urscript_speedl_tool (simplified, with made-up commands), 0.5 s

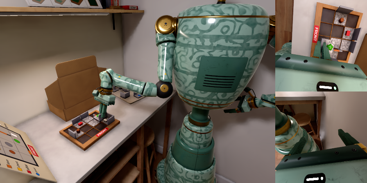R 589 533 857, -55 53 65, 62 -27 74, 110. L -196 487 693, -20 94 -26, -79 0 62, 6. Base. Camera 1411, 0 45 89, 100 1 0

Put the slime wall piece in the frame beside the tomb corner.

right: speedl(in_tool([0.000, 0.000, 0.000, 0.00, 0.00, 0.00]), a=5)
right: rq_move(0)
left: speedl(in_tool([0.006, -0.006, 0.004, 0.02, 0.00, -0.07]), a=5)
left: rq_move(255)
set_base([0.000, 0.000, 0.000])
